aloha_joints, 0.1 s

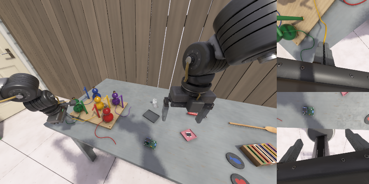R joints 155 17 -122 128 -44 43 -159, 364 -130 315, 0 0 -100, 0 -100 0, 110. L joints 122 68 -120 124 -75 -7 69, 464 446 132, 31 5 -95, -92 -25 -31, 2. Torso joints 669. Camera 138 7 582, 81 6 -58, 7 -100 0
[2.126, 1.189, -2.102, 2.172, -1.310, -0.127, 1.203, 0.02, 2.698, 0.301, -2.133, 2.228, -0.762, 0.751, -2.779, 1.00, 0.669]

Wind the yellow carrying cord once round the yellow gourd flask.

[2.278, 1.168, -2.101, 2.241, -1.348, -0.135, 1.284, 0.00, 2.701, 0.302, -2.132, 2.227, -0.763, 0.754, -2.781, 1.00, 0.668]
